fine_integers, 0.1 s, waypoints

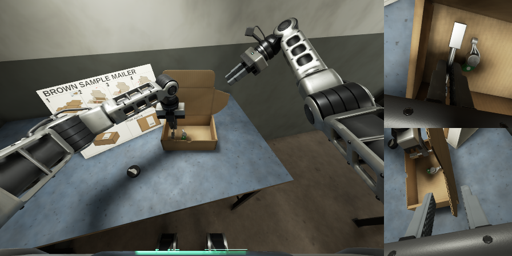R 601 -152 263, -5 71 -71, 100 1 -6, 36. L 513 84 81, 3 0 -100, 1 -100 0, 7. Base. Head 0 49. Camera 118 0 517, 66 0 -75, 0 -100 0
60059,-15235,26270,-17550,-17269,-6612,3589,51304,8376,8119,-31386,-112,-526,686,0,0,0,-9,8487

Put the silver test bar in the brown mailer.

60006,-15289,26262,-17686,-17183,-6587,3589,51403,8376,3918,-31391,-102,-575,30,-4,0,1,10,8488
